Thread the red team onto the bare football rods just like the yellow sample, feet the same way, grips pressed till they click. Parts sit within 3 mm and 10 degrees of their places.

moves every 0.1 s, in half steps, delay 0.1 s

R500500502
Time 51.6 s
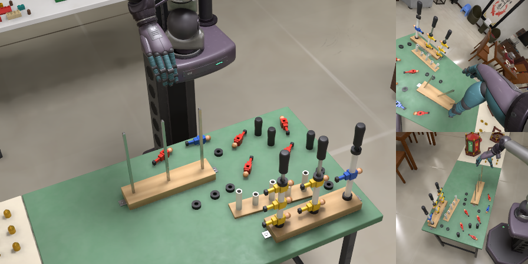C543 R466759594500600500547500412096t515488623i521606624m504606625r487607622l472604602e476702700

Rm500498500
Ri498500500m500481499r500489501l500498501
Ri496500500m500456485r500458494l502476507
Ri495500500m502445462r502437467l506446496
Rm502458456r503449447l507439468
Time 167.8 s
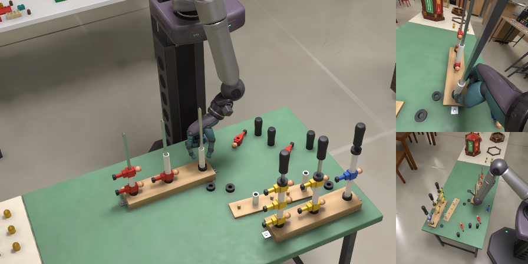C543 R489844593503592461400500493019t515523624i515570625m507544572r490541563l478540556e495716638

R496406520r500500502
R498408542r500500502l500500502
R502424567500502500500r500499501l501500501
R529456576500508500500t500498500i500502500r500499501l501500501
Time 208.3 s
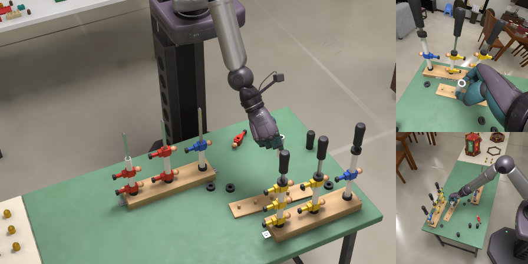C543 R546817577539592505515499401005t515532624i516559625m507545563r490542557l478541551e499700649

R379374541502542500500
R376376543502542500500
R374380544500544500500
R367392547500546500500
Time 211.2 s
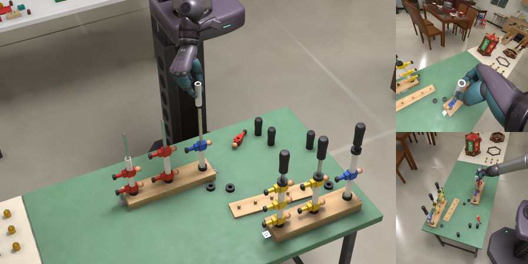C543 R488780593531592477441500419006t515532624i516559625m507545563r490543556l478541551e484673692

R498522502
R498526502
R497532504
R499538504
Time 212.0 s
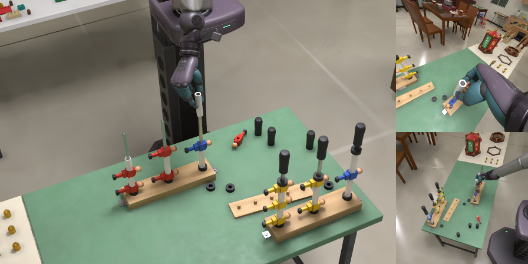C543 R488791593531592477441500419006t516532624i516559625m507545563r490543556l478541551e482675683

R500620500
R500614500
R500594502
R500568502t501510497i502490497
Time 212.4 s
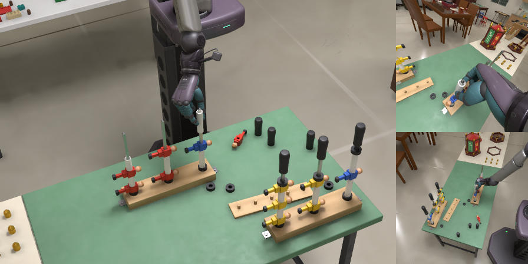C543 R488809592531592477441500419006t516531624i516559625m507545563r490543556l478541551e470685667

R500542502t500502500i500498500
R500522502t500498500i500502500
Rt500496500i499503500
Rt500493499i499509499m500500502r500499501l500499501
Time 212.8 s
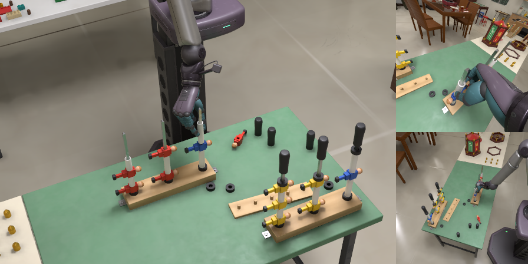C543 R488818592531592477441500419008t516530624i516560626m507545563r490543556l478541551e466692659

Rt499492500i499510500r500500503l501498503
Rt499496500i500507500m500499507r500499505l500498505
Rm500499504r500497505
Rm499500506r500498505l500500502
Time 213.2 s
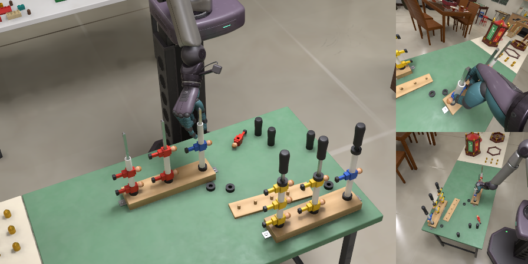C543 R488818592532592477441500419020t516522624i515570625m507544566r490543559l479539554e466692659

Rm499500505r500499504l501500502
Rm500500502
R502500502m500500502r500500502
Rm500500502r500500502l500500502
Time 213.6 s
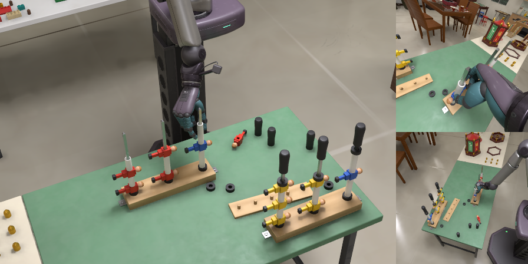C543 R488818592531592477441500419019t515523624i515571626m506544572r490540564l479539557e466692659

hold
Rl500500502
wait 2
R500464502
R500426502t500495500i500505500
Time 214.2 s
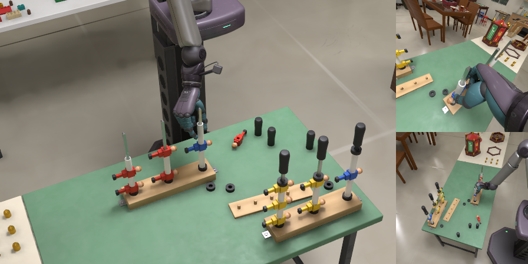C543 R488818592531592477441500419019t515523624i515571626m506543574r490540566l479539560e466692659

R499380504
R501360504
R511374498502502500500
R520404491502504500500
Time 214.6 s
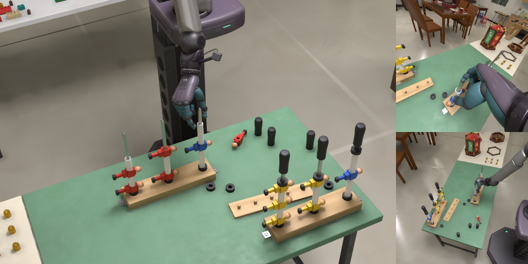C543 R488804593531592477441499419026t515518624i515575626m506544574r490540566l479539560e473682672

R530428483502506500500e580476553
R532440479500506500500
R541456475502508502500
R568488460503514505500
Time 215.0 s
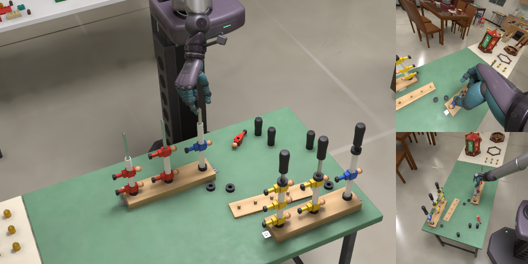C543 R492790590530593477439500421027t515518624i515575626m506544574r490540566l479539560e487676683

R590532449507518507500
R590588449507518505500
R570628460505514505500
R545654474504510503500
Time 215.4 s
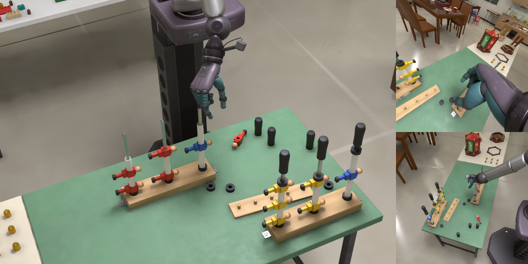C543 R504792583525594477433500426027t515518624i515576626m506544574r490540566l479539560e493680675

R529664485502506502500
R518670493
R513670494500502502500
R511670496500502500500
